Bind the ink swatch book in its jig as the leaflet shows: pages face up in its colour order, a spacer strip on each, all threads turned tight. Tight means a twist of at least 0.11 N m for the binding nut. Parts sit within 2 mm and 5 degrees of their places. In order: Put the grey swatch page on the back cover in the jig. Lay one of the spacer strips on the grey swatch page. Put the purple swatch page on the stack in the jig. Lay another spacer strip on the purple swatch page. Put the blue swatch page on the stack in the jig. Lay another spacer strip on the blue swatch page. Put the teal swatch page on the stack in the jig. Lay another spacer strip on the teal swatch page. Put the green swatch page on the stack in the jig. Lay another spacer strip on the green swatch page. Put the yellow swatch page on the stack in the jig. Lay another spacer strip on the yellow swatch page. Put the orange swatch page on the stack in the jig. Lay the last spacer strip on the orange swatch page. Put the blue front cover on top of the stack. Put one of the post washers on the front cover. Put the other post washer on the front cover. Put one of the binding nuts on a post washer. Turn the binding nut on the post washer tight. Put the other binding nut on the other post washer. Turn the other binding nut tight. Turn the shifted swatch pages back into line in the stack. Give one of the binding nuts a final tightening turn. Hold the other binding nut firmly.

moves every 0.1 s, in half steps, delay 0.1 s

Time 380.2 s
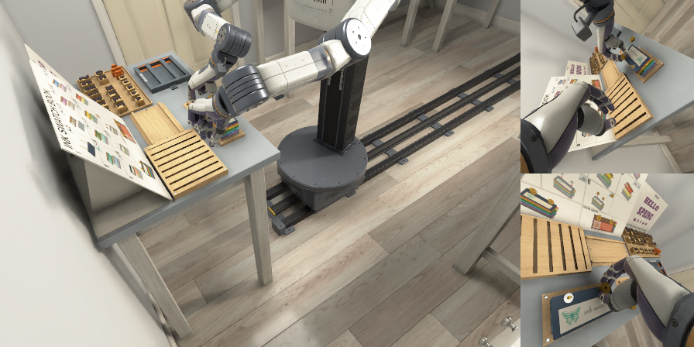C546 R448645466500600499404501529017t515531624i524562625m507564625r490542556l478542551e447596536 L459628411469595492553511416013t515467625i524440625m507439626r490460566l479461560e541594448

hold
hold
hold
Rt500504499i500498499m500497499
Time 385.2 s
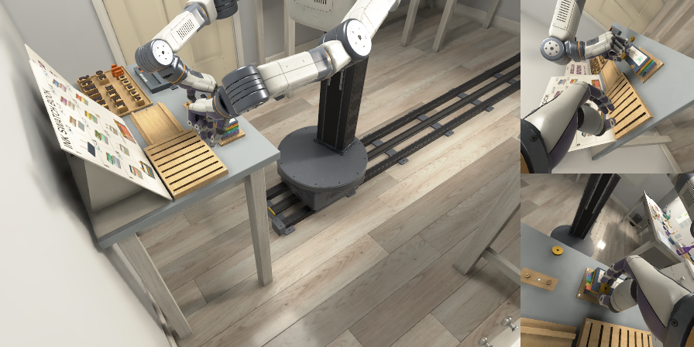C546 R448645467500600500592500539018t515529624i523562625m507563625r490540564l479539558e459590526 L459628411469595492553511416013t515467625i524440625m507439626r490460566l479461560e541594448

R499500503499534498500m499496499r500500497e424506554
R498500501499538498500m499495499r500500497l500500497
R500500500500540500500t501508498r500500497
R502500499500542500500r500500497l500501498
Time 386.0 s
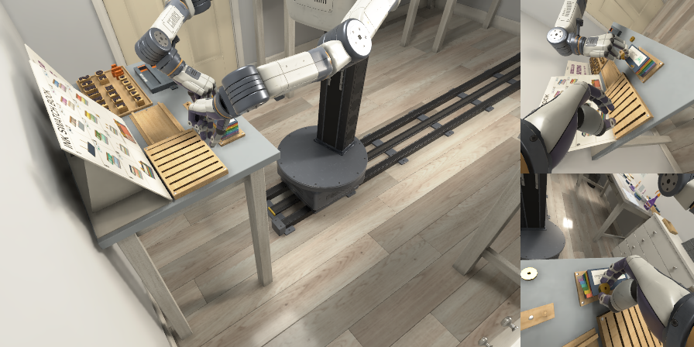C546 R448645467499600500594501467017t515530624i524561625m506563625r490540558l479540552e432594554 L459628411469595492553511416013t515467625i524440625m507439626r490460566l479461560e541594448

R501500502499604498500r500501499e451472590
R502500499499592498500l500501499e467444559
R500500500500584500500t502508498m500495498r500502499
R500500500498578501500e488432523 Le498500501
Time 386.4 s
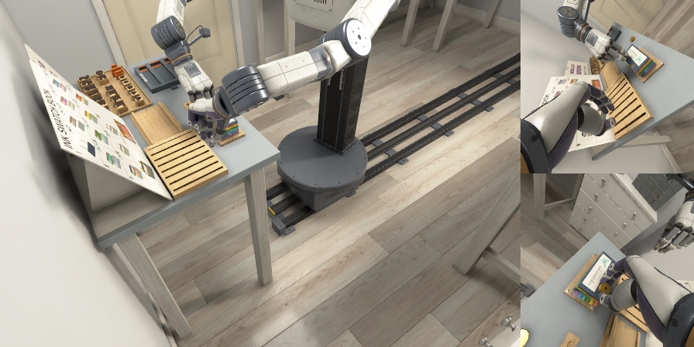C546 R448645467500600501551500414017t514530624i524561625m506563625r490541556l478541551e424585567 L459628411469595492553511416013t515467625i524440625m507439626r490460566l479461560e541594448

R501500502498572501500
R501500502500570500500e505438496
R500502500503572501500
R500502500503574501500
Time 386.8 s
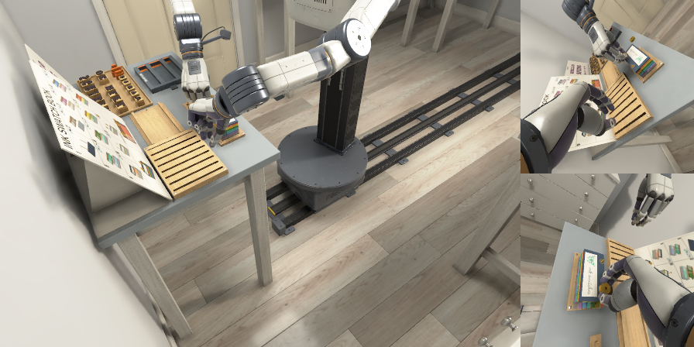C546 R449644467501600500502500400017t514530624i524561625m506563625r490543556l478541551e424574567 L459628411469595492553511416013t515467625i524440625m507439626r490460566l479461560e541594448

R499502498501578502500
R499502498501590502500
R499502498501604502500e530498436
R499502498502612504500
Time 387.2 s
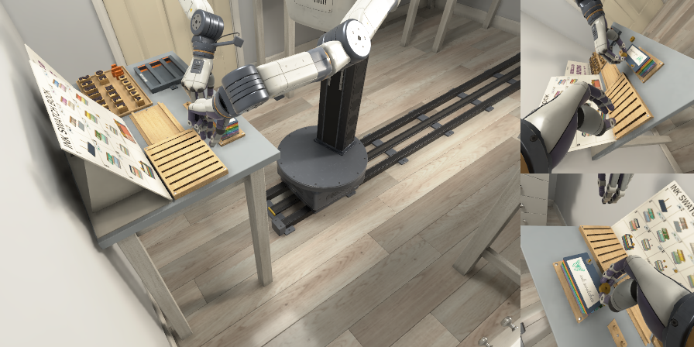C546 R449644467502600500447501415017t514531624i524561625m506564625r490543556l478541551e428573559 L459628411469595492553511416013t515467625i524440625m507439626r490460566l479461560e541594448

R499502498502616504500e553506410
R499502498503616503500
R501500497503614501500t503507499i498495499m500494498e563520416
R502500499503614501500
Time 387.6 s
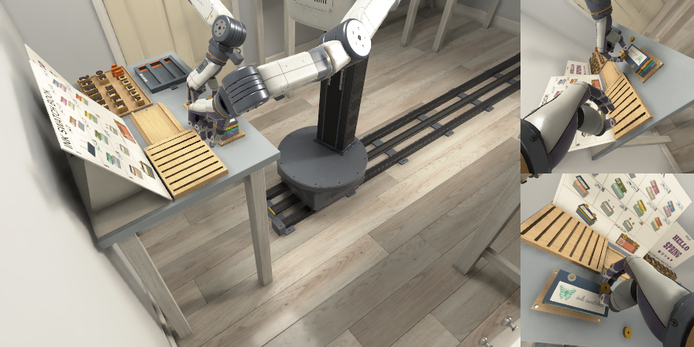C546 R448645466501600499402501479017t514531624i524561625m506564625r490543556l478541551e438576543 L459628411469595492553511416013t515467625i524440625m507439626r490460566l479461560e541594448

R502500499503614501500
R503500501503580501500e550524451
hold
R503500501503508501500
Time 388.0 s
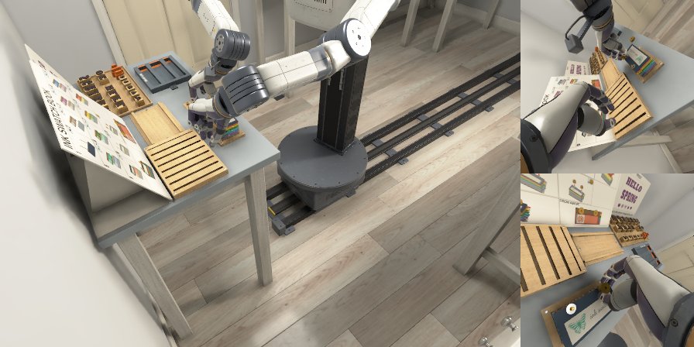C546 R448645466500600499409501543017t516531624i523562625m506563625r490543556l478541551e448580534 L459628411469595492553511416013t515467625i524440625m507439626r490460566l479461560e541594448

hold
Rt500507498
R502500499
hold
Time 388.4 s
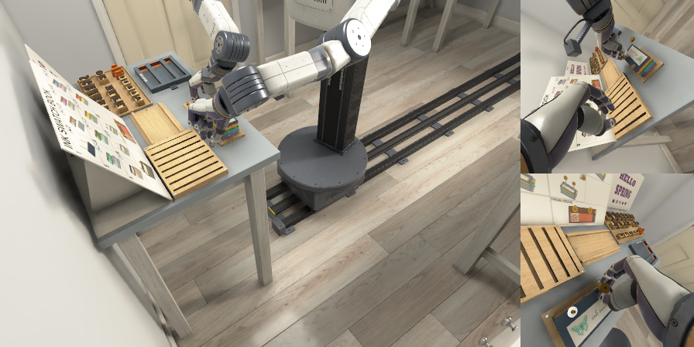C546 R448645466500600499410501544017t516530624i523562625m506563625r490543556l478541551e448580533 L459628411469595492553511416013t515467625i524440625m507439626r490460566l479461560e541594448

hold
Rt499506498i500496498m500496498
Rt500502499i500498499m500498499
Rt500499500i500501500m500501500
Rt500497500i499503500m500503500
Rt500496500i499504500m500504500
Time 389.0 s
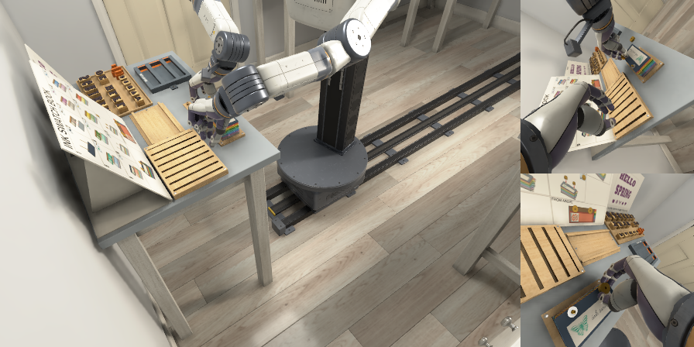C546 R449645466500600500410500544019t516530624i524563625m506564625r490543556l478541551e448580533 L459628411469595492553511416013t515467625i524440625m507439626r490460566l479461560e541594448

hold
hold
Ri500501500
R498500501500494500500
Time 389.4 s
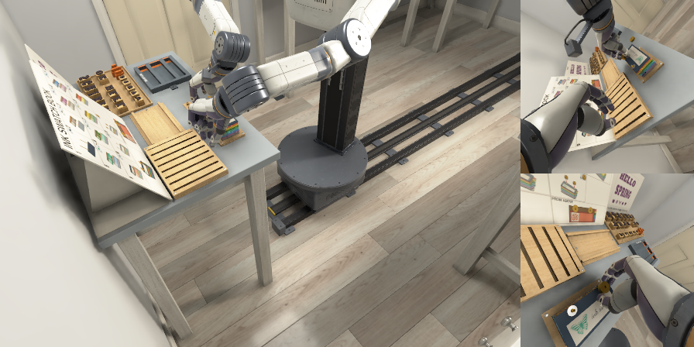C546 R449645466500600500410500543026t516526624i523567625m506568625r490543556l478541551e448580533 L459628411469595492553511416013t515467625i524440625m507439626r490460566l479461560e541594448

R498500501500460500500
R498500501500418500500i500501500r500498503l500499501e452472548
R498500501500392500500r500498506l501498505
R499500503500386500500t499499500r500498506l500499504e440468571
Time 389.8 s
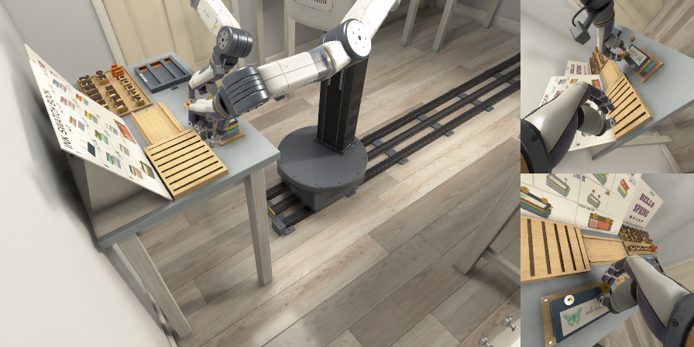C546 R449645466500600500400500497027t516526624i523568625m506568625r490541559l478540553e440576541 L459628411469595492553511416013t515467625i524440625m507439626r490460566l479461560e541594448

R501500502500386500500i501500500r500500503l500499503
R501498502500386500500r500500502l500500502
R501500502499386498500r500500502e450490584
R498500501497388499500l501500502
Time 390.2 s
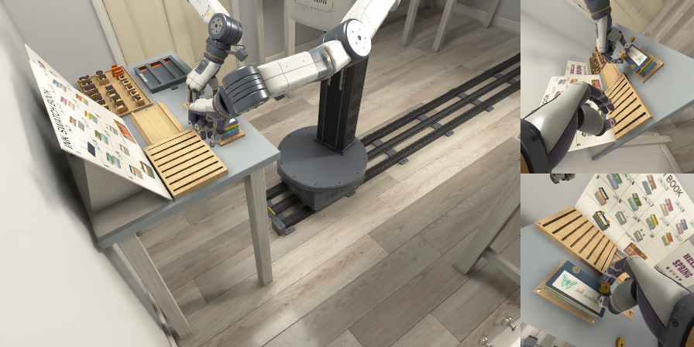C546 R449645467500600501432501426028t515525624i524568625m506568625r490540563l478540556e429573556 L459628411469595492553511416013t515467625i524440625m507439626r490460566l479461560e541594448

R498498501497398499500r500500502e471490562
R498500501499412498500r500500502l500500502e483488541
R497498499499422498500r500500502l500500502
R497500499499428498500
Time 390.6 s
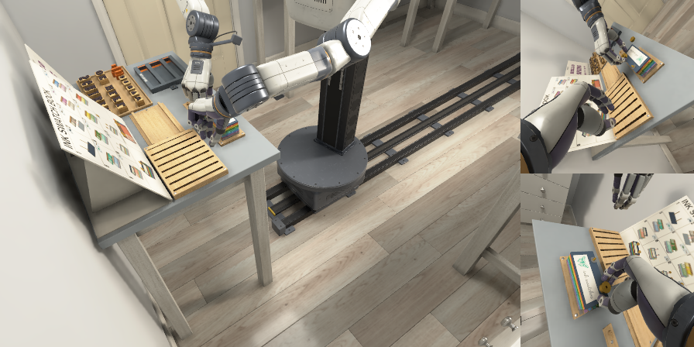C546 R449645467499600501491501400028t515525624i524568625m506568625r490540566l478539559e425571566 L459628411469595492553511416013t515467625i524440625m507439626r490460566l479461560e541594448

R497498497497432499500
R497500497497434499500e493554508
R497500499500430500500e497586499 Le498500501
R500500500500420500500e508606483
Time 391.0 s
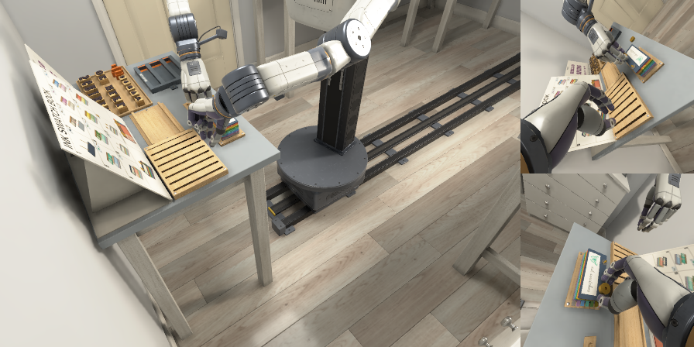C546 R448644467500600500538500408028t515525624i524568625m506568625r490540566l479539559e424581567 L459628411469595492553511416013t515467625i524440625m507439626r490460566l479461560e541594448

R498502501500412500500e522596466
R497502499500402500500
R499502498500392500500
R501500497500386500500
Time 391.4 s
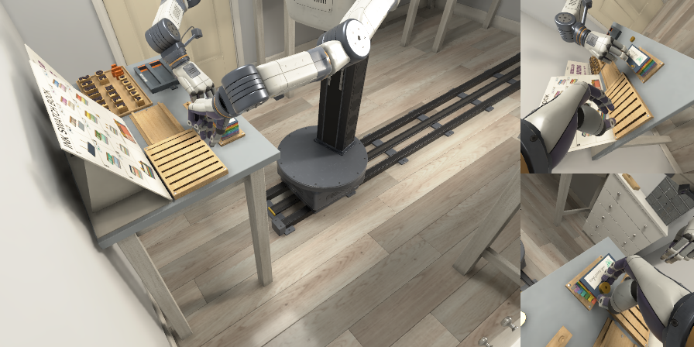C546 R448645467500600500588500452028t515525624i524568625m506568625r490540566l479539559e430595556 L459628411469595492553511416013t515467625i524440625m507439626r490460566l479461560e541594448

R501500497500388500500
R501498497501416502500
R502498499501448502500
R498498501502468504500
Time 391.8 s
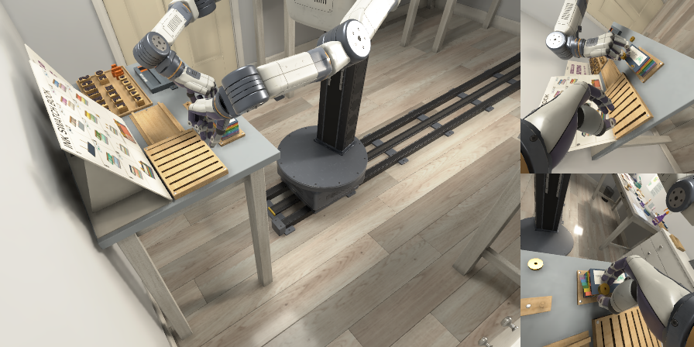C546 R449645466501600500600499509028t515525624i524568625m506568625r490540566l479539559e444593538 L459628411469595492553511416013t515467625i524440625m507439626r490460566l479461560e541594448

R498500501501472502500
R499500498501472502500
R499500498501474502500
R499500498501474502500
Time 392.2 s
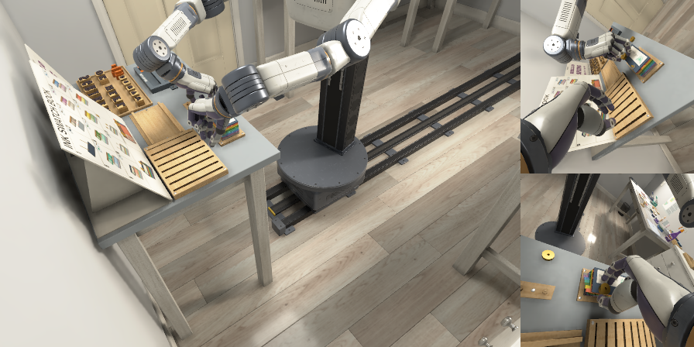C546 R448645466501600500596499528028t515525624i524568625m506568625r490540566l479539559e453591530 L459628411469595492553511416013t515467625i524440625m507439626r490460566l479461560e541594448

R498500501501474502500e581484446
R502498504499478503500e580488448
R503496503
hold
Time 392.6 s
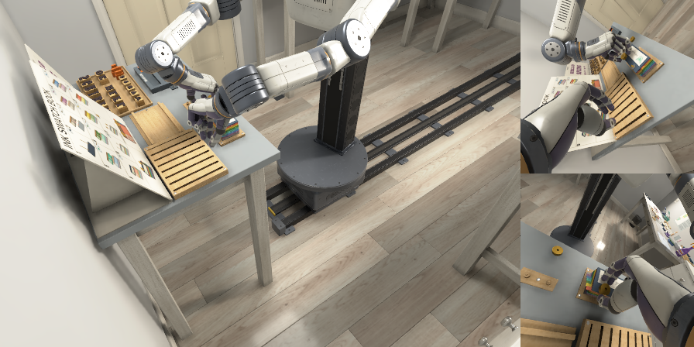C546 R448644467500600499591500542028t515525624i524568625m506568625r490540566l479539559e467589521 L459628411469595492553511416013t515467625i524440625m507439626r490460566l479461560e541594448

hold
hold
hold
R502500499500500500500t500504500i500495500m501495500
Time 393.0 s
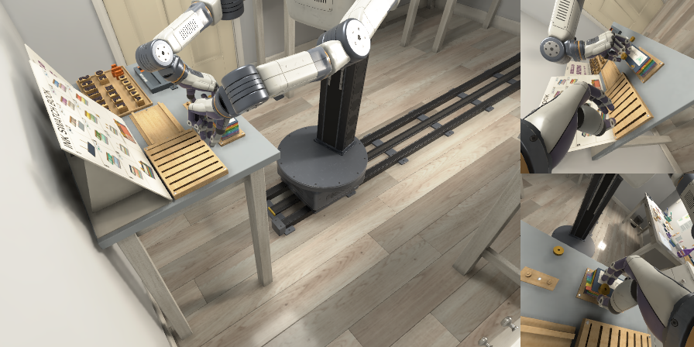C546 R448645467500600500591500542028t515525624i524568625m506568625r490540566l479539559e467589521 L459628411469595492553511416013t515467625i524440625m507439626r490460566l479461560e541594448

hold
Ri500495500m500495500
Rt500500501i499500500m500499500
Rt500504499i499499499m500499499r500500499l500500499
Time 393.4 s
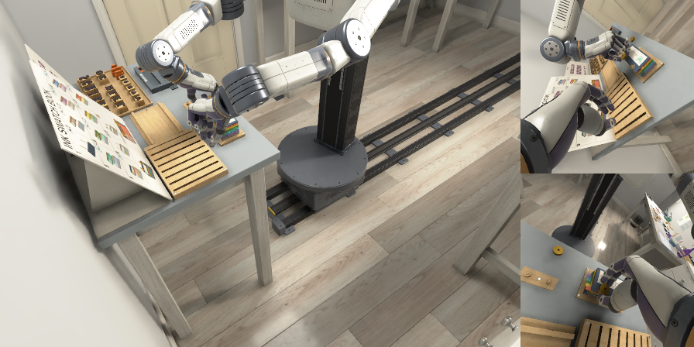C546 R448644467500600500591500542021t515527624i524563625m506563625r490540566l479539559e467589521 L459628411469595492553511416013t515467625i524440625m507439626r490460566l479461560e541594448

Rt501506498i499498499m500498498r500500497l500500497
R500502500500502500500t500503499i500499500m500499499
R497504497500510500500t500503500i500499501m500498500r500500497l501500498e442504531
R499502498500520500500t500504500i500498500m500497500r500500497l501501498e406508554
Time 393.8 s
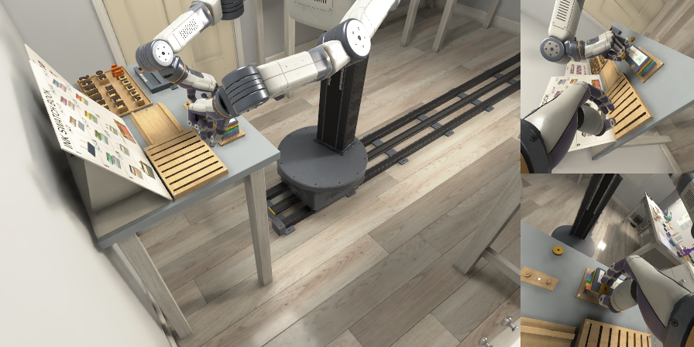C546 R448645466500600500592500540020t515528624i523562625m507563625r490540563l479539556e464589523 L459628411469595492553511416013t515467625i524440625m507439626r490460566l479461560e541594448

R498498501500524500500t500506499
R497498499500526500500t500506498i500497499r500500497l500501498
R500502500500526500500t501507498m499496498l500500498
R502500499499528498500t502508498i500497499m499494498r500501498l500500498e450508540
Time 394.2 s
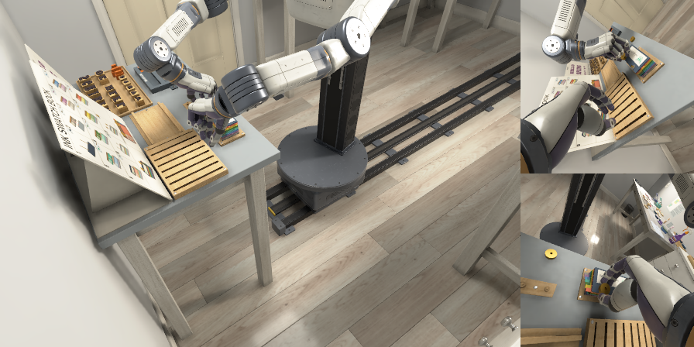C546 R448645466500600500597500523018t514529624i524561625m507563625r490540560l479541554e451591532 L459628411469595492553511416013t515467625i524440625m507439626r490460566l479461560e541593448

R500500500499526498500r500501498l500501498
R498498501499526498500t501509498i499496499r500501498
R500498500498538501500t501510498
R500500500498570501500t501506499i499498500m500496499r499501498l500500499
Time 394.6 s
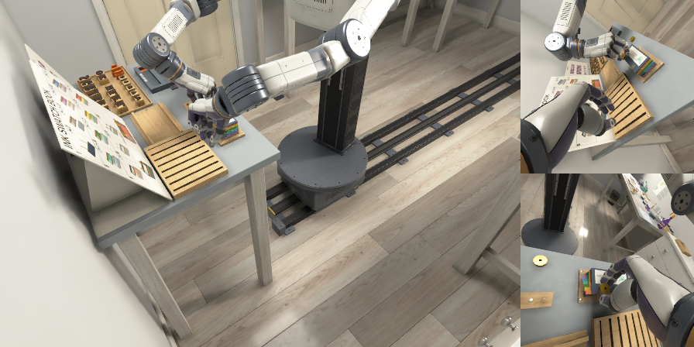C546 R448645466500600500600500502017t515529624i524561625m506562625r490541558l478542552e442593540 L459628411469595492553511416013t515467625i524440625m507439626r490460566l479461560e541594448

R498500501500600500500t501507498e421514611
R499500503499612498500t501508498i499497499m500495498r500501499
R499500503499610498500t502509498i499496499
R503500501497602499500m500494497e458482581
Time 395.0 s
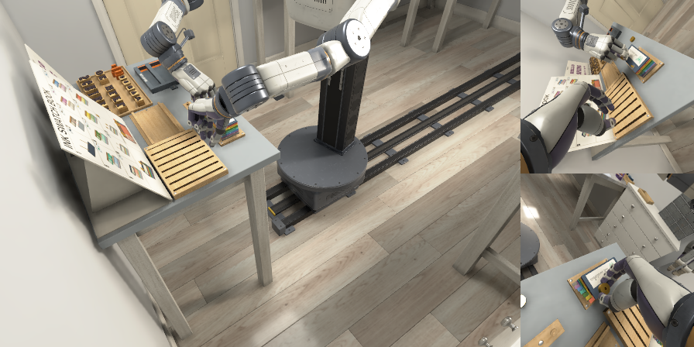C546 R448645467500600501581501442017t515529624i523561625m506562625r490542556l478541551e430594556 L459628411469595492553511416013t515467625i524440625m507439626r490460566l479461560e541594448

R501500502498592501500t502509498
R501500502498586501500r499501499
R500500500500582500500
R500502500500580500500e495478509
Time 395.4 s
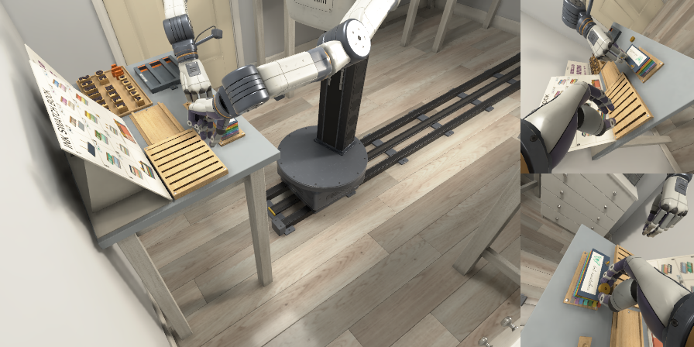C546 R448645467500600500524500403017t515530624i523561625m506562625r490543556l478541551e423587569 L459628411469595492553511416013t515467625i524440625m507439626r490460566l479461560e541594448

R500502500500582500500
R500502500498584501500
R502502499501590502500
R502502499501602502500
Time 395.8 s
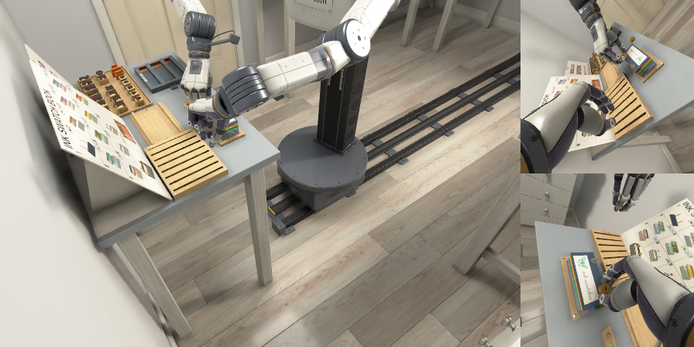C546 R449645467501600499466500406017t515530624i523561626m506562625r489543556l478541551e424586567 L459628411469595492553511416013t515467625i524440625m507439626r490460566l479461560e541594448

R501502497503610501500e534504425
R501502497501614502500
R501502497503616503500
R501502497503616503500e562514410
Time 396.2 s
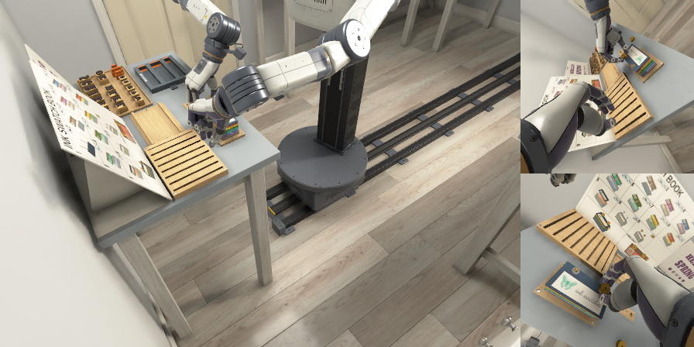C546 R448645466501600499410500457017t515530624i523561626m506563625r489543556l478541551e432589552 L459628411469595492553511416013t515467625i524440625m507439626r490460566l479461560e540594448

R502500499503614501500
R504500498503614501500i500495498e572490417
R502500499503602501500e566468428
R504498498503562503500
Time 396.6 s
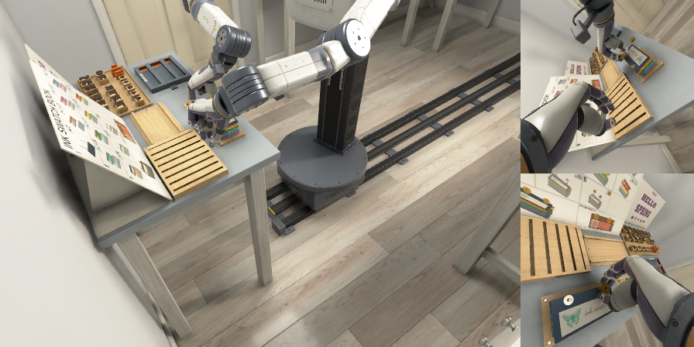C546 R448645466500600499406501533017t515530624i524561625m506563625r489543556l478541551e445587536 L459628411469595492553511416013t515467625i524440625m507439626r490460566l479461560e540594448

R502498499503522501500
hold
hold
Rt502505499i499496499m500494498
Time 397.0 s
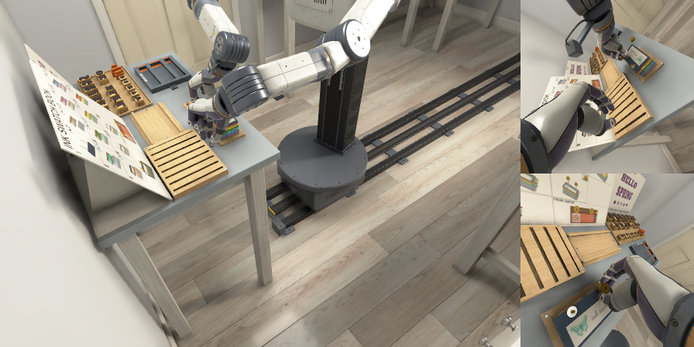C546 R448645466500600500409500542017t515530624i524561625m506563625r489543556l478541551e447586534 L459628411469595492553511416013t515467625i524440625m507439626r490460566l479461560e541595448

Rr500500501
R504498498
Rt501507499
Rt501508498i498495498
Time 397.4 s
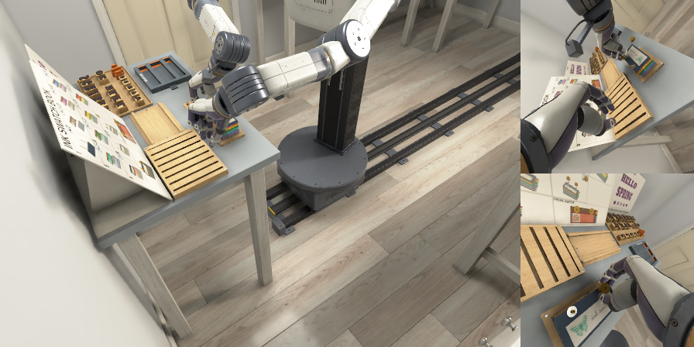C546 R448645466500600500409500542017t515530624i524561625m506563625r490543557l478541551e448586534 L459628411469595492553511416013t515467625i524440625m507439626r490460566l479461560e541594448

Ri498494498m500493497r500500499
hold
Rt502508498
hold
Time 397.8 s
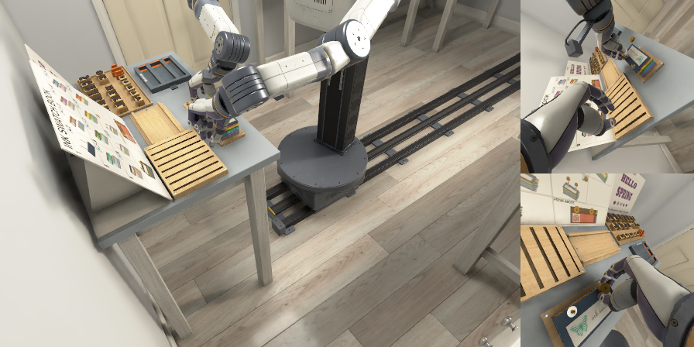C546 R448645466500600500409500542017t515530624i523561625m507563625r490543556l478541551e448586534 L459628411469595492553511416013t515467625i524440625m507439626r490460566l479461560e540595448

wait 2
Rt501507498i499495499m500494498
Rt501503499i500498499m500497499
Rt500499500i500501500m500501500
Rt500497500i500503500m500503500
Rt500496500i500504500m500504500
hold
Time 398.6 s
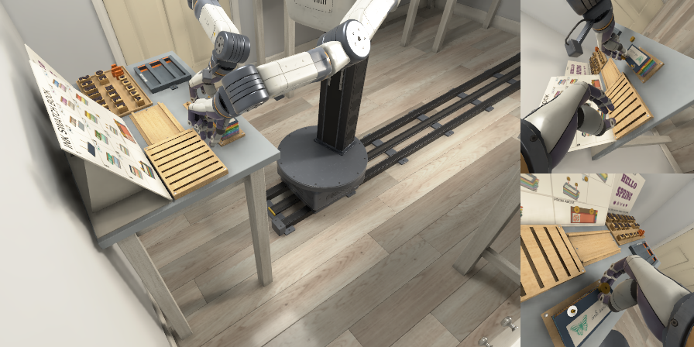C546 R449645466500600500409500542022t515528624i524564625m507566626r490543556l478541551e448586534 L459628411469595492553511416013t515467625i524440625m507439626r490460566l479461560e541595448

hold
hold
hold
R500500500500468500500i500501500m500501500r500500503l500500502e480486518
R500500500500426500500r500499504l500499503
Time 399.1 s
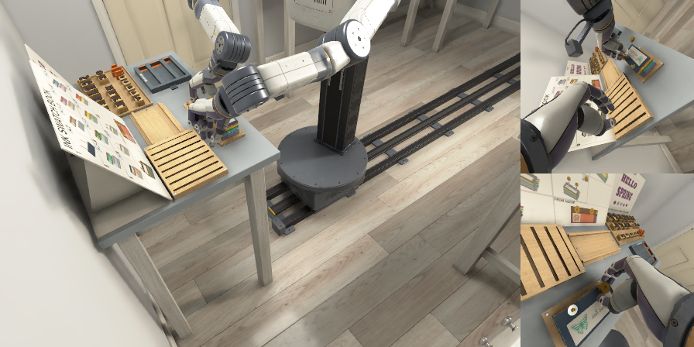C546 R449645466500600500409500542026t515525624i524566625m507567625r490543556l478541551e448586534 L459628411469595492553511416013t515467625i524440625m507439626r490460566l479461560e541595448

R497500503500396500500i500501500r500499503e437468564
R499500503500388500500i500501500r500497504l501498503
R499500503500386500500r500498504l501499503
R501502502499384498500e442486586
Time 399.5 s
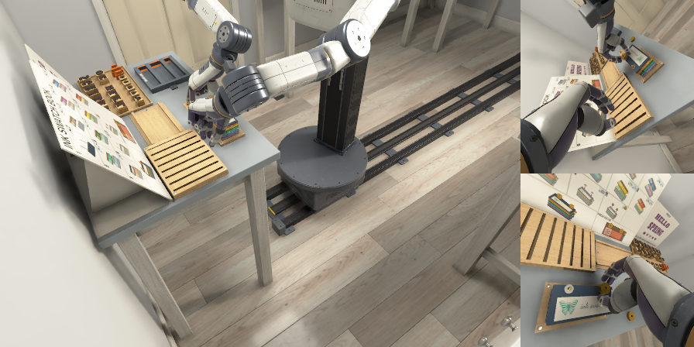C546 R449645466500600500405500470028t515525624i524568625m507568626r490540561l478539555e434580548 L459628411469595492553511416013t515467625i524440625m507439626r490460566l479461560e541594448

R498498501499386498500r500500502l500500502
R498498501499386498500r500500502l500500502e457492583
R498498501497396499500r500500502
R498500501497410499500l501500502e481482546
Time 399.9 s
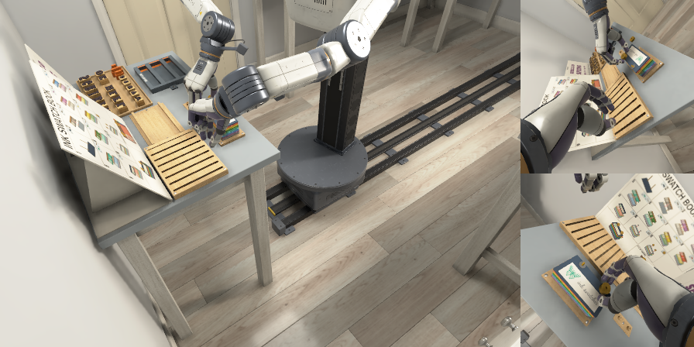C546 R449645466500600501455501411028t515525624i524568625m507568626r490540565l478539558e425578564 L459628411469595492553511416013t515467625i524440625m507439626r490460566l479461560e541594448

R498502501499420498500r500500501
R497498497499424498500
R497500497499428498500
R495500498499428498500
